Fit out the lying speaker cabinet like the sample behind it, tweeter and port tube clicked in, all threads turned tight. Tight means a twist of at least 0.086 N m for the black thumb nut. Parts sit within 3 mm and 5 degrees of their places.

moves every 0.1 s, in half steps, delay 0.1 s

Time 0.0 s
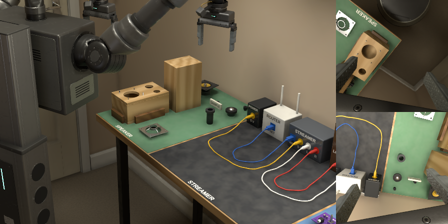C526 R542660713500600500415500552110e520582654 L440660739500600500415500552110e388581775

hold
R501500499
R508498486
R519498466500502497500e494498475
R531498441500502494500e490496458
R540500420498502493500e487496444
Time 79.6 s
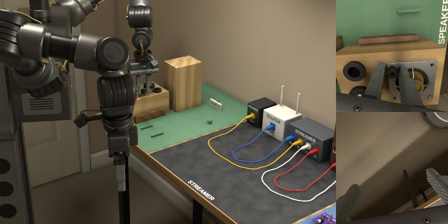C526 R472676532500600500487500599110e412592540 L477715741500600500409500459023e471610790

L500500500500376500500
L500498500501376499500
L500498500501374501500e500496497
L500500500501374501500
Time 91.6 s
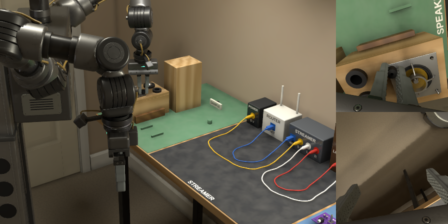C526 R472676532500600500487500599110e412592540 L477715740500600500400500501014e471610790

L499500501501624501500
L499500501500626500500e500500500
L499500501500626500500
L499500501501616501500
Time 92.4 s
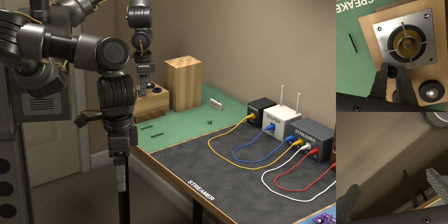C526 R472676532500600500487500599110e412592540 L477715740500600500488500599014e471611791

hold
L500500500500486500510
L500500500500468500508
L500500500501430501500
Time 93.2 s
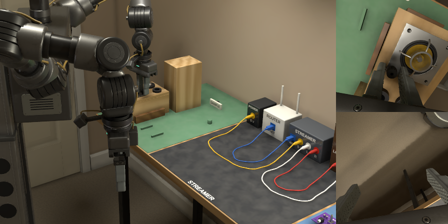C526 R472676532500600500487500599110e412592540 L477715740500600500422500563022e472611790

L500500500501376499500
L500500500501376499500e500496497
L500500500500376500500
L500500500500376500500e499494499
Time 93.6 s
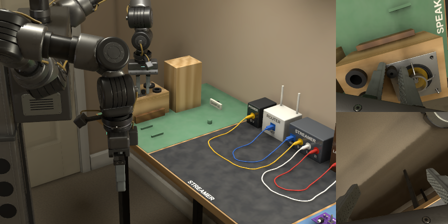C526 R472676532500600500487500599110e412592540 L477715741500600501402500480022e472611790

L500500500500376500500
L500498500500376500500
L500500500500376500500e499496499
L500500500501374499500
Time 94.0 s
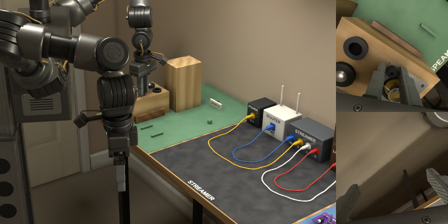C526 R472676532500600500487500599110e412592540 L477715740499600500453500412022e471610790

L500500500501374499500
L500500500500376500500e500496497
L499500501500374500500
L500498503500376500500
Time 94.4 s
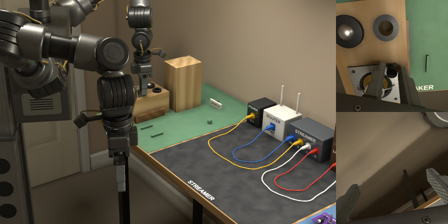C526 R472676532500600500487500599110e412592540 L477715740500600500538500407022e471609789

L499500501500376500500e499498499
L500500500500376500500
L500500500501374501500
L500500500500376500500e500496494
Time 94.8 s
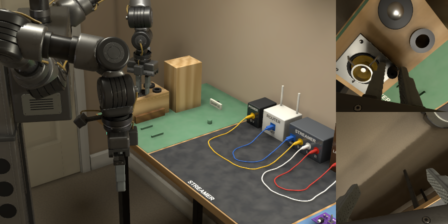C526 R472676532500600500487500599110e412592540 L477715741500600500596500471022e471609789

L500500500500376500500
L500500500500376500500
L500500500500374500500e500496497
L500500500500376500500
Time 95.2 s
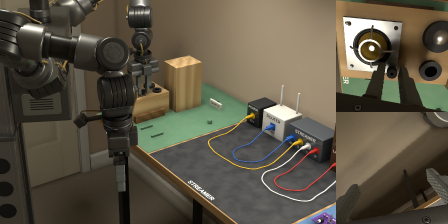C526 R472676532500600500487500599110e412592540 L477715741500600500584500555022e471608789

L500500500500384500500
L500500500500424500500
L500500500500468500500
hold
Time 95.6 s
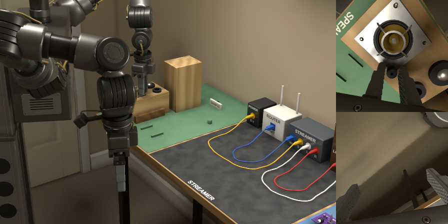C526 R472676532500600500487500599110e412592540 L477715741500600500532500595022e471608789

hold
L499500501500514500477
L499500501500532500500e498494496
L500500500500570500500
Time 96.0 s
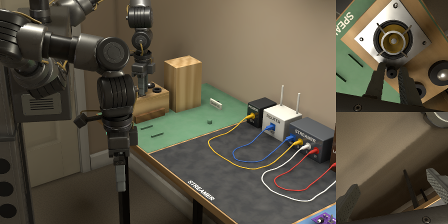C526 R472676532500600500487500599110e412592540 L477716741500600500537500593022e471608789

L500498500500602500500
L500498500500620500500e500502503
L500498500500624500500
L500498500500624500500e500500500
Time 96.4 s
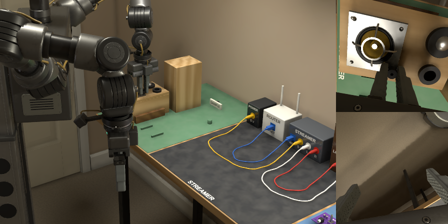C526 R472676532500600500487500599110e412592540 L477716741500600500589500546014e471608789

L499498499500626500500
L499498499500626500500e500500500
L499498499500624500500
L499498499500626500500e500500500
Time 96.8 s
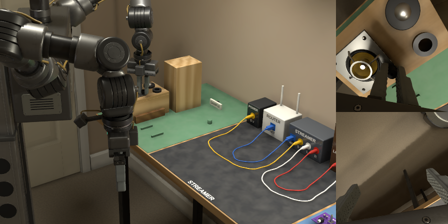C526 R472676532500600500487500599110e412592540 L477716741500600500592500461014e471609789

L497498500499626501500
L497498500499624501500e499500501
L497498500500626500500
L497498500500626500500
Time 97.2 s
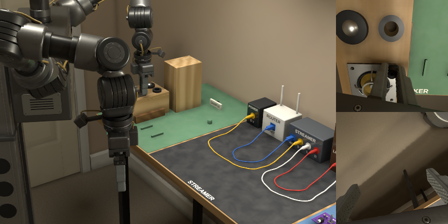C526 R472676532500600500487500599110e412592540 L477716741500600500529500404014e471609789

L497498500500626500500e499502501
L499498501500624500500
L499498501500626500500e499500501
L499498501500626500500
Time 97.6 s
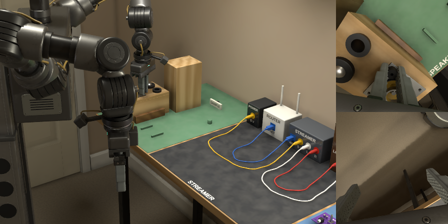C526 R472676532500600500487500599110e412592540 L477716740500600500443500417014e471610790

L499498501501624501500e501500499
L499498501501624501500
L499498501500624500500e499498501
L499498501500626500500
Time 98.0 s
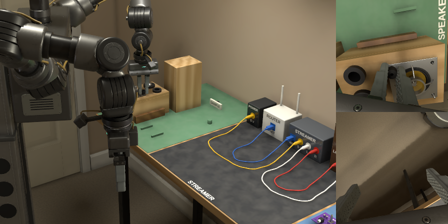C526 R472676532500600500487500599110e412592540 L477716740500600500400500491014e472611790

L500498503500626500500
L500500503500626500500e499500501
L500498503500626500500
L500498503500624500500
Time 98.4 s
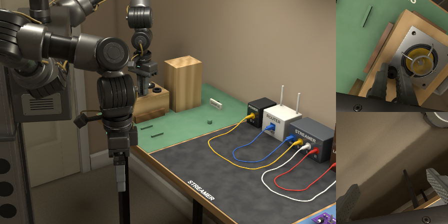C526 R472676532500600500487500599110e412592540 L477716740500600500430500571014e472611790

L500498503500618500500e499502501
L500498503500576500500
hold
hold
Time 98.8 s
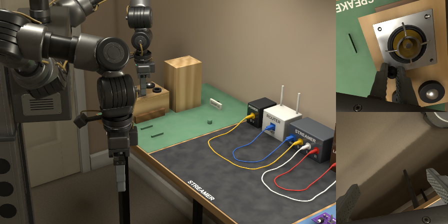C526 R472676532500600500487500599110e412592540 L477716740500600500489500599014e471612791

L500500500501500501500
hold
hold
L500498500500486500510
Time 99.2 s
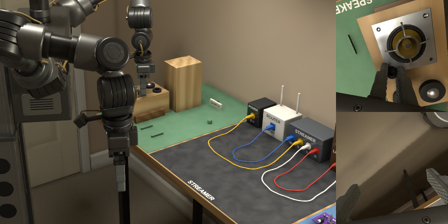C526 R472676532500600500487500599110e412592540 L477716740500600500490500599014e472612790

L500498500500466500509
L500498500500430500500
L500498500500398500500e499494499
L499500501500380500500
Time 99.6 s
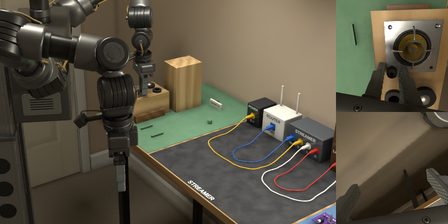C526 R472676532500600500487500599110e412592540 L477715740500600500457500590023e472612791

L500500500500376500500
L500500500500376500500e500496497
L500500500500376500500
L500500500500376500500
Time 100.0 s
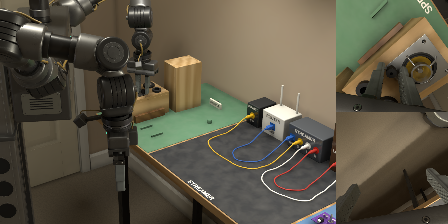C526 R472676532500600500487500599110e412592540 L477715741500600500403500525023e472611790

L499500501500374500500e497496497
L499500501501376499500
L500500500501374499500
L500500500500374500500e500496497
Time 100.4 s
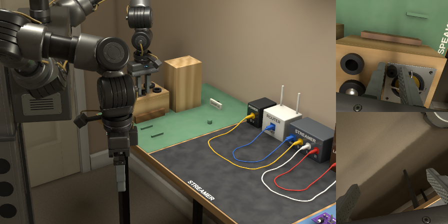C526 R472676532500600500487500599110e412592540 L477716741500600500419500441023e471610790

L500500500500374500500
L500500500500376500500
L500500500500376500500e499498499
L500500500500374500500
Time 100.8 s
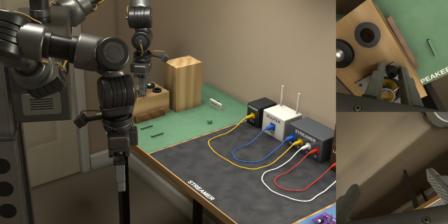C526 R472676532500600500487500599110e412592540 L477716740500600500495500400023e472610790

L500498500500374500500
L500500500500376500500e500496497
L499500501501376501500
L500500500501376501500
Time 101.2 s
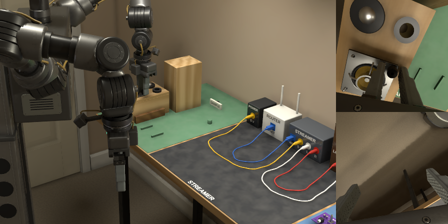C526 R472676532500600500487500599110e412592540 L477716741500600500574500433023e471609790

L500500500500376500500e499496499
L500500500501374499500
L499500501501374499500
L500500500500376500500e500496497
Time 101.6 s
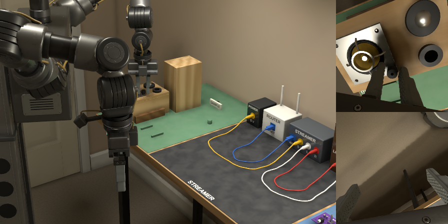C526 R472676532500600500487500599110e412592540 L477716741500600501599500515023e471608789

L500500500500376500500
L500498500500376500500
L500500500500382500500e499496499
L500500500500424500500
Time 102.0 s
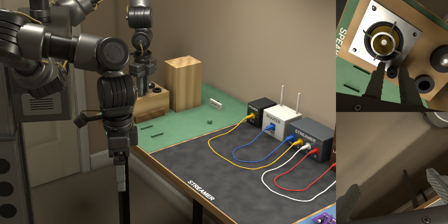C526 R472676532500600500487500599110e412592540 L477716740500600500553500585023e471608788

L500500500500468500500
hold
hold
L499500501500514500495
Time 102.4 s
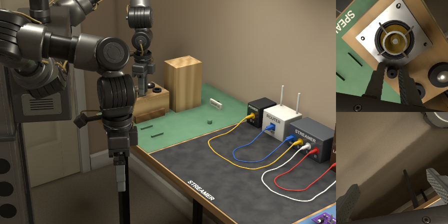C526 R472676532500600500487500599110e412592540 L477716740500600500531500595023e471607788

L499500501500534500500
L500500500500570500500
L500500500500602500495e500502500
L500500500500618500495
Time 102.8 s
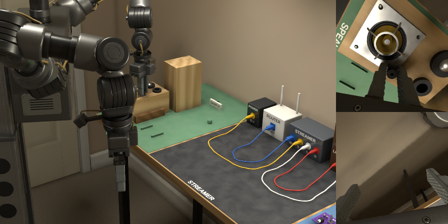C526 R472676532500600500487500599110e412592540 L477716741500600500561500579016e471608788

L500500500500622500495
L500500500499624501500e500500500
L500500500499626501495
L499500499500626500500
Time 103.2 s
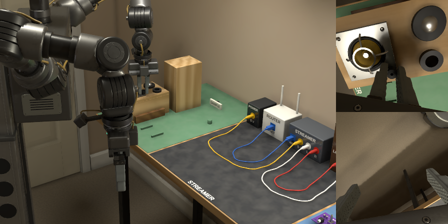C526 R472676532500600500487500599110e412592540 L477716741500600500600500505015e471609789

L499500499500624500500
L499500499500624500500e501500499
L497500500499622501500
L497498500499624501500
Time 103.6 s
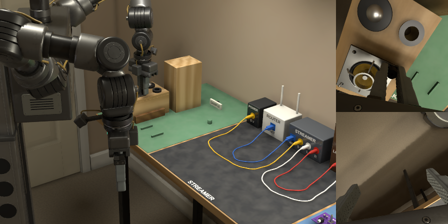C526 R472676532500600500487500599110e412592540 L477716741500600500568500427015e471609789

L497498500499624501500e499502501
L497498500500624500500
L497500500500624500500
L497498500500622500500e500502503
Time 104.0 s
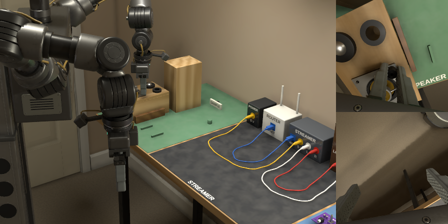C526 R472676532500600500487500599110e412592540 L477716740500600500487500401015e472610789

L499498501499622501500
L499498501499624501500e497498500
L499498501500622500500
L499498501500624500500
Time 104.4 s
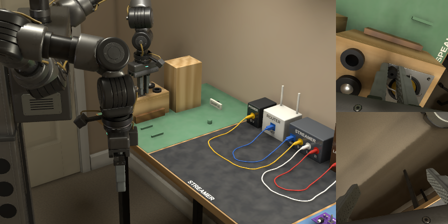C526 R472676532500600500487500599110e412592540 L477716740500600500416500446015e472610790

L499498501500624500500e500502503
L499498501500624500500
L499500501500624500500e500500500
L499500501500624500500
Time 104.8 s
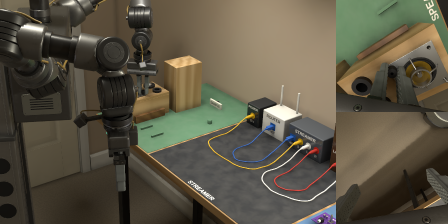C526 R472676532500600500487500599110e412592540 L477716741500600500404500529014e472611790

L497500500500618500500
L497500500499578501500
hold
L499500501501506501500
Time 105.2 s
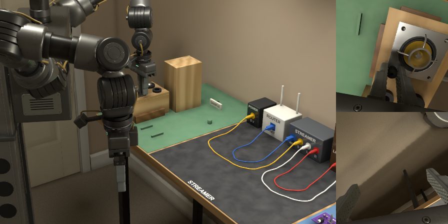C526 R472676532500600500487500599110e412592540 L477716740500600500442500581015e472612791

hold
hold
L499500501500520500500e498494496
L499500501500536500500
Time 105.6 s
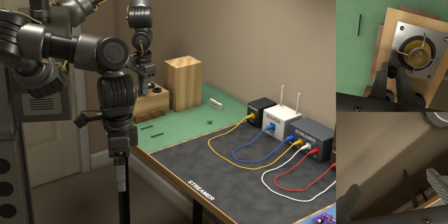C526 R472676532500600500487500599110e412592540 L477716740500600500444500583015e472612791

L499500501500530500500
hold
hold
hold
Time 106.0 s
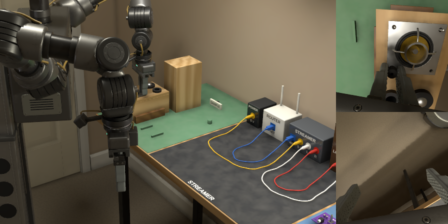C526 R472676532500600500487500599110e412592540 L477716740500600500458500591015e471611791

L499500501500520500500
L499500501500536500500
L499500501500528500500
L499500501500512500500
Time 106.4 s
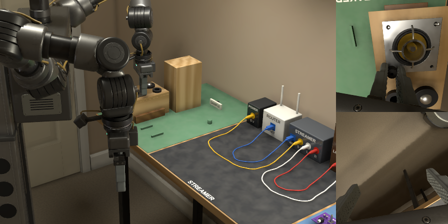C526 R472676532500600500487500599110e412592540 L477716740500600500472500596014e471612791

hold
hold
L499500501500518500500
L499500501500536500500
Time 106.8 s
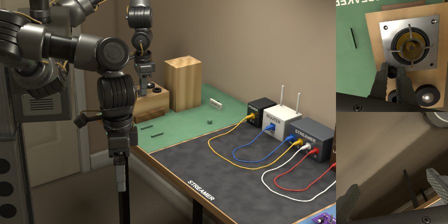C526 R472676532500600500487500599110e412592540 L477716740500600500476500597014e472612791

L500500500500530500500
hold
hold
L500500500500500500505
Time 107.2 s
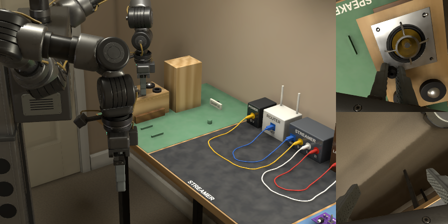C526 R472676532500600500487500599110e412592540 L477716740500600500491500600014e472612791

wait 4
L500500500500488500510e500492494
L500500500500468500509
L501500501500430500500
L500500500500396500500
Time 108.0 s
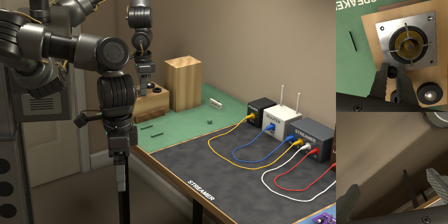C526 R472676532500600500487500599110e412592540 L477716740500600500476500597022e472611791

L499500501501380501500e500496494
L499500501501376501500
L500498500501374499500
L500500500501374499500e500496497
